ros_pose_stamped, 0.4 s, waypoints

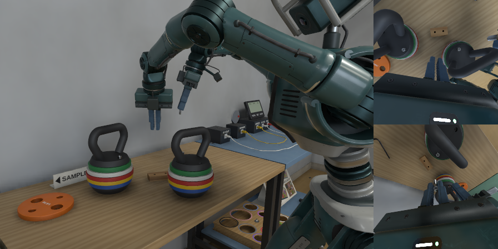R 428 -174 288, 30 5 -95, -18 98 0, 12. L 501 -96 231, 4 -30 -95, -99 -11 0, 7. Base. Camera 304 751 412, 11 -97 -20, -99 -12 3
right_pose: {position: {x: 0.4282, y: -0.1736, z: 0.2882}, orientation: {x: -0.087, y: 0.984, z: 0.014, w: 0.153}}
right_gripper: {position: 0.0118}
left_pose: {position: {x: 0.5014, y: -0.0956, z: 0.2314}, orientation: {x: 0.737, y: -0.658, z: 0.115, w: 0.101}}
left_gripper: {position: 0.0066}
base: {forward: 0.0000, left: 0.0000, turn_left: 0.000}

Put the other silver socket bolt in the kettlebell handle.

right_pose: {position: {x: 0.3519, y: -0.1071, z: 0.2531}, orientation: {x: 0.187, y: 0.971, z: -0.025, w: 0.146}}
right_gripper: {position: 0.0001}
left_pose: {position: {x: 0.5017, y: -0.0954, z: 0.2310}, orientation: {x: 0.737, y: -0.658, z: 0.115, w: 0.101}}
left_gripper: {position: 0.0083}
